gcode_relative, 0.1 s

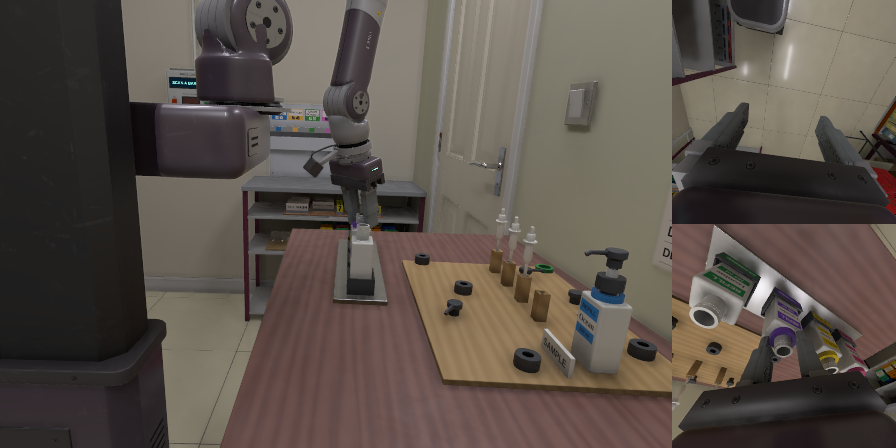R 233 -380 118, 17 -19 -97, 74 67 0, 34. L 442 246 273, 0 0 -100, 0 100 0, 94. Base. Camera -554 -312 310, 97 -2 -25, -1 -100 4

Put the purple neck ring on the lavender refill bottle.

T1 G91 G1 X0.0 Y0.0 Z0.0 A0.0 B0.0 C0.0 S51.4
